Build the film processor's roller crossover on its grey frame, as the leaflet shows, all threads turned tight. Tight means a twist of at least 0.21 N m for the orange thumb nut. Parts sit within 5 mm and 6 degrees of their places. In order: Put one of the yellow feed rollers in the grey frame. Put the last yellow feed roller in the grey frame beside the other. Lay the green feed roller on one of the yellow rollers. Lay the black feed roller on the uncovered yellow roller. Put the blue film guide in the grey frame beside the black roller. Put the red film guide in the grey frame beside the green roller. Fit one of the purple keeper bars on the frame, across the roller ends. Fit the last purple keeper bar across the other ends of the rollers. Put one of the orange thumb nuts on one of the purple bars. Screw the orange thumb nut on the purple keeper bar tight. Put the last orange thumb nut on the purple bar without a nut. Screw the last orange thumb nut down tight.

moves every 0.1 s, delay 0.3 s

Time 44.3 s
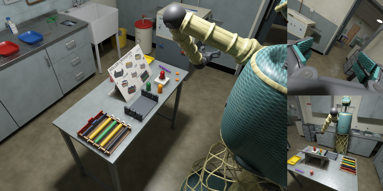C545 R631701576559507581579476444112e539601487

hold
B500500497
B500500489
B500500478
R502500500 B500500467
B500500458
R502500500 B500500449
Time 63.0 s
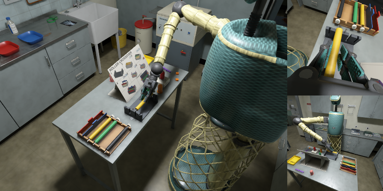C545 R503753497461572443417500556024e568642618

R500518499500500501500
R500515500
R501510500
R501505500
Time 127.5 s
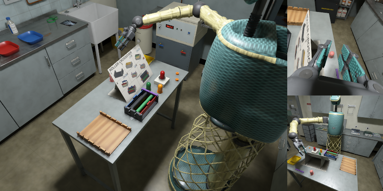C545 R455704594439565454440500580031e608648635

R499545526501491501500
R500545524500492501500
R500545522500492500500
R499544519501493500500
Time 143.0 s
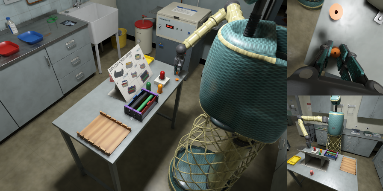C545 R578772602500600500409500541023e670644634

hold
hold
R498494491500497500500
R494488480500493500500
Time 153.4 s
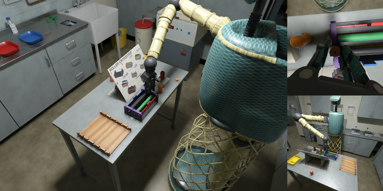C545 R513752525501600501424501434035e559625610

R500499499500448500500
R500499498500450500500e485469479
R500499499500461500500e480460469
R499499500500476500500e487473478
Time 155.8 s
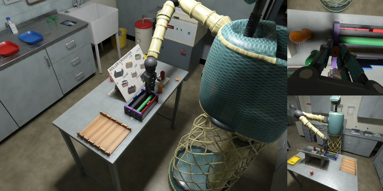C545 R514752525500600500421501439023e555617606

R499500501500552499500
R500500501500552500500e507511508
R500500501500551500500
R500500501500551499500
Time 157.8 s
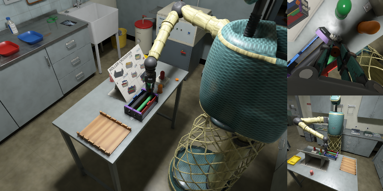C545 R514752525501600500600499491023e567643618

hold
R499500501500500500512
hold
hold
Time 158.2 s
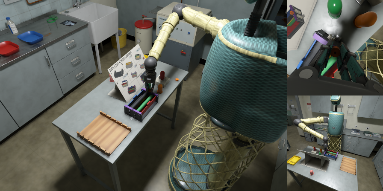C545 R514752525501600500597499477023e569645619

hold
R501499499500487500500
R501499499500467500500e496493498
R500499499500453500500
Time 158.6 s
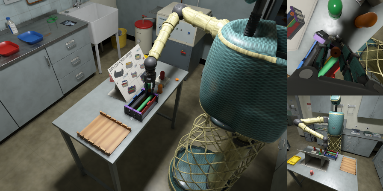C545 R513752525500600500597500476035e569645619

R500500499500449500500
R500500500500448500500e494487496
R500500499500448500500
R500500499500448500500e495489497
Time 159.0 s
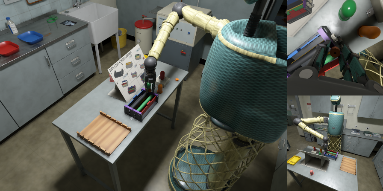C545 R514752525501600500598499519035e567642618

R500499500500449500500
R500500500500449500500
R500499499500449500500
R500500499500448500500e496490497
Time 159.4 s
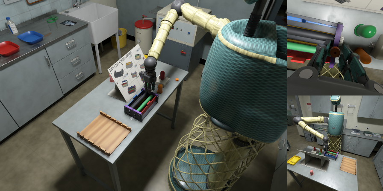C545 R513752525501600500556499583035e564637616

R500500500499448500500
R500500500500448500500
R500499500500449500500
R500499499500449500500e496488496
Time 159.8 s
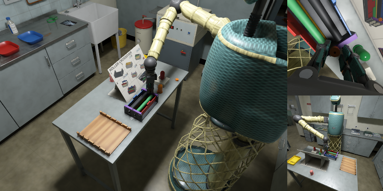C545 R513752525501600501481499598035e562632614

R500500499500448500500
R500500500500448500500
R500499500499449500500e496491494
R500500499499449500500
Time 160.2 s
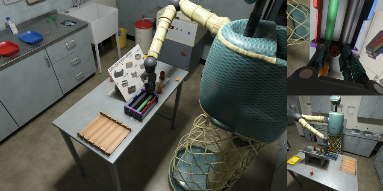C545 R513752525501600501417500556035e559626611

R500500500500448500500
R500499500500448500500e495489494
R500500499500449500500e488477484
R500500499500449500500e477456466
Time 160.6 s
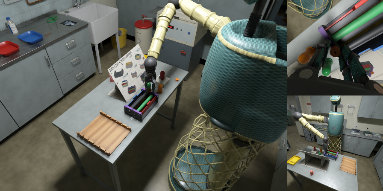C545 R514752525501600500402501480035e557622609

R500499499500449500500e481462469
R500499499500449500500
R500500500500449500500
R500500502500448500500
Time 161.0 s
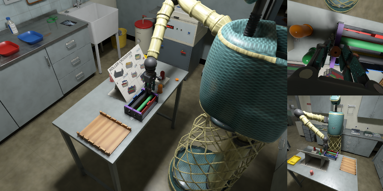C545 R514752525501600500445501416035e551610600

R500500500500453500500
R500499498500467500500
R500499498500481500500
R500500500500492500500
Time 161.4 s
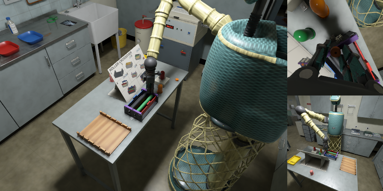C545 R514752525501600500521500402035e548603594

R500500501500498500500
R500500500
R500500499500500500465
hold
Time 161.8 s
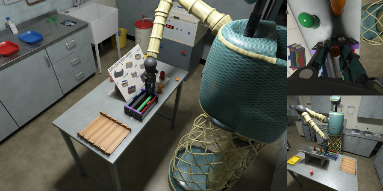C545 R513752525501600500552500415035e547602592

hold
hold
R500500500500507500500
R500500500500526500500e504505507
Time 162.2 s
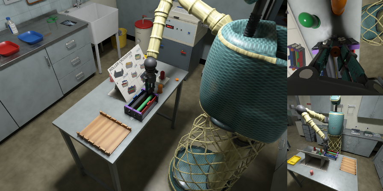C545 R513752525501600500553500415024e547602592

R500500500500544500500
R500500500500550500500
R500500500500551500500
R500500500501552500500
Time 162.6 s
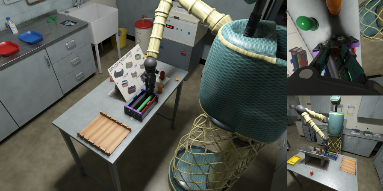C545 R513752525501600500537500407023e548603594

R500500500500552499500e504509508
R500500500500551499500
R500500500501552500500e505510509
R500500500501552500500
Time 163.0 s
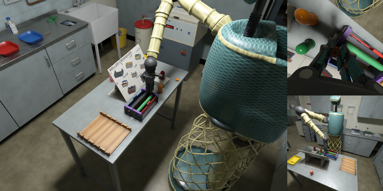C545 R513752525500600500470500405023e549606596

R500500500500552500500
R500500500500552499500
R500500500500551499500
R500500500500551500500
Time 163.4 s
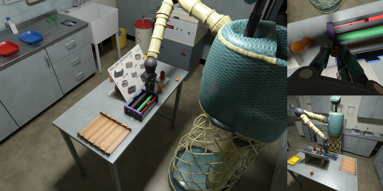C545 R514752525500600501407501463023e552610600

R500500500500552500500e506511509
R499500500500552499500
R499500500500552499500
R499500500500552499500
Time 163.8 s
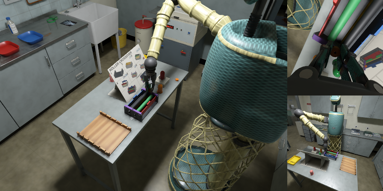C545 R514752525500600501408500539023e553614603

R499500500500551500500e506511508
R500500501500551500500
R500500501500552500500
R499500501500552500500
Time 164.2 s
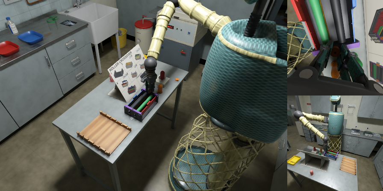C545 R514752525501600501464500593023e555618606

R499500500500552499500
R499500501500552499500e507513508
R499500501501551500500
R500500501501551500500
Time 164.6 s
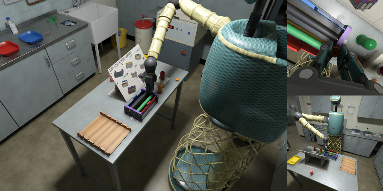C545 R514753525501600500540500592023e558623609

R499500501501552500500
R499500501501550499500
R499500501501538499500e503510503
R499500501501523500500
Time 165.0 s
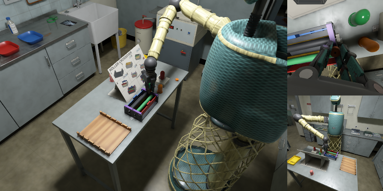C545 R514753525501600500593499536023e561628612

R500500501500511500500
hold
hold
R499500501500499500512
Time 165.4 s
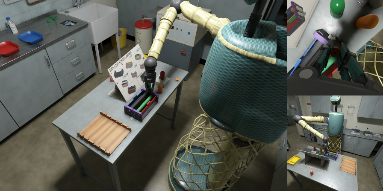C545 R514753525501600500598499480023e562632614

hold
hold
hold
R501499499501497500500
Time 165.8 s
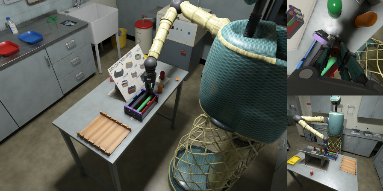C545 R514753525501600500597499476025e563633614

R500499498500480500500
R500500499500460500500
R500500500500451500500
R500500499500449500500e494490494
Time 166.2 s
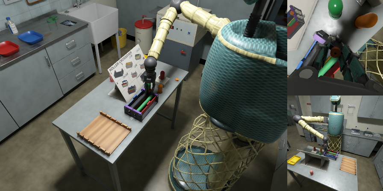C545 R513753525501600500598500479035e562632614

R500499499500448500500
R501500500500448500500
R500500500500449500500
R500499499500449500500e496491496
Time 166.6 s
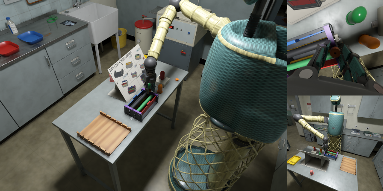C545 R513753525501600500589499545035e560628612

R500500499500449500500
R500500500500448500500
R500500500500448500500
R500500499499448500500e485470478
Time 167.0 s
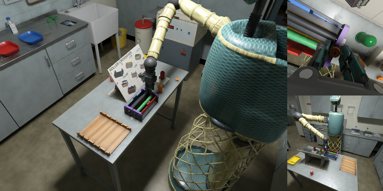C545 R513753525501600501531499595035e558623609

R500500499499449500500e478456466
R499498499500449500500
R500499499500449500500
R501500501500449500500
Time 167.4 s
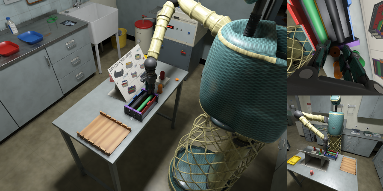C545 R514753525501600500454500589035e553615603

R501500502500448500500
R500499499500448500500
R500499498500449500500
R500500499500449500500
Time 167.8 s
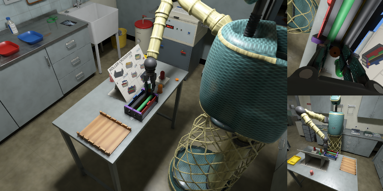C545 R514753525501600501405500531035e549605595

R500500500500448500500
R500500500500449500500
R500500500500449500500
R500500499500449500500
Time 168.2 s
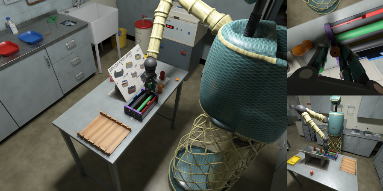C545 R514753525501600501411501454035e547601591

R500499499500450500500
R500499500500451500500e499497497
R500500500499451500500
R500500500499457500500
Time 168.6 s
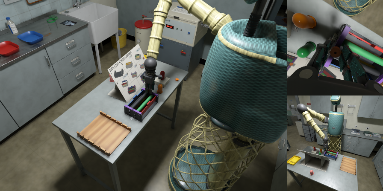C545 R514753525501600501460501408035e545598588

R500500500500471500500
R500500500500484500500
R500500499500493500500
hold
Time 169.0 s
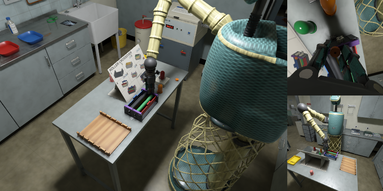C545 R513753525501600500539500408035e544597586

hold
R500500500500501500465
hold
hold
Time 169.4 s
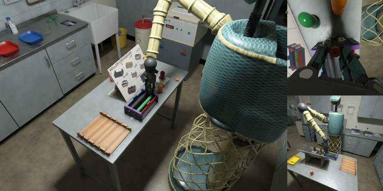C545 R513753525501600500553500415035e544597586

hold
R500500500500509500500
R500500500501529500500
R500500500501544500500
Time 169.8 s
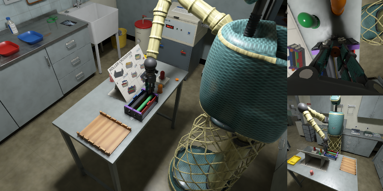C545 R513753525501600500552500415023e544597586

R500500500500549500500
R500500500501549500500
R500500500501550500500
R500500500501551500500
